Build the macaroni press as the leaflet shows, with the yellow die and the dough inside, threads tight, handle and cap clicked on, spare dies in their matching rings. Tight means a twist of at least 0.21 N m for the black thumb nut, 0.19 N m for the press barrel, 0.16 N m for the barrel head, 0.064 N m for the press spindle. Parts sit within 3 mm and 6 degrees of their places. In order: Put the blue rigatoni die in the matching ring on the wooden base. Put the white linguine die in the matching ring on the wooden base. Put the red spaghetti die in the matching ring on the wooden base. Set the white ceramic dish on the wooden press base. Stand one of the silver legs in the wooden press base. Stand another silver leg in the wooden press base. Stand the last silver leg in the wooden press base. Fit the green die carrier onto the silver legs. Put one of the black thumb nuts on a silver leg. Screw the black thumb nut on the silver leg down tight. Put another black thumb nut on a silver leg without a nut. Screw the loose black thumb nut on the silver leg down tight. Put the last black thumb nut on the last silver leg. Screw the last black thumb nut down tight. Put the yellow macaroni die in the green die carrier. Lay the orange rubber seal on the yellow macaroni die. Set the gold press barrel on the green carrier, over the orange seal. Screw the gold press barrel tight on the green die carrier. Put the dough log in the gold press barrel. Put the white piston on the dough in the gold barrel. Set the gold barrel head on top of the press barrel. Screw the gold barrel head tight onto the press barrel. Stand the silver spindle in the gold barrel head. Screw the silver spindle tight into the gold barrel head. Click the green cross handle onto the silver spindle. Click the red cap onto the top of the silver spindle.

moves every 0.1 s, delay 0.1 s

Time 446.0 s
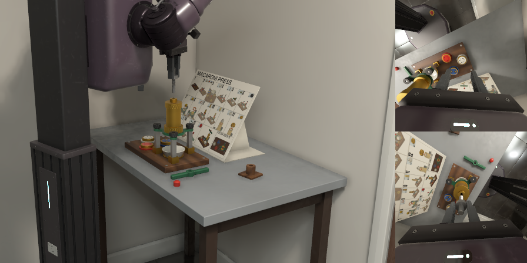C516 R480579680500600500454500411026e525483626 L447598719500600499494501600048e379503733

hold
hold
hold
R501500498
R501500497
hold
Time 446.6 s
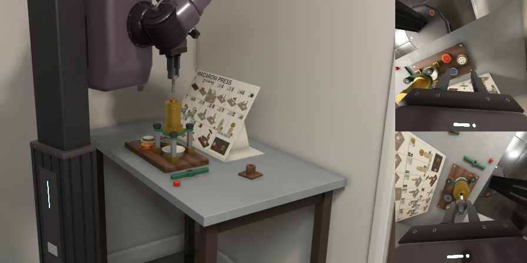C516 R480580680500600500454500411026e525483626 L447598719500600499494501600048e379503733

hold
hold
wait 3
R500505498500500501500
R500510498501500501500
R500511499
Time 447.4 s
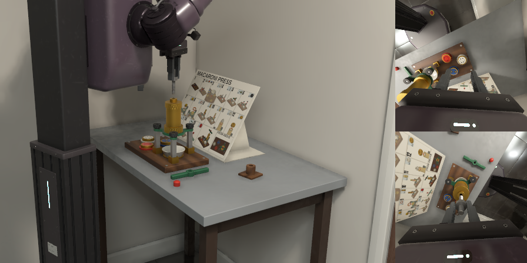C516 R480581679500600500454500411026e526484626 L447598719500600499494501600048e379503733

R500508499
R500505498
R500504498
R500504498
R500503499
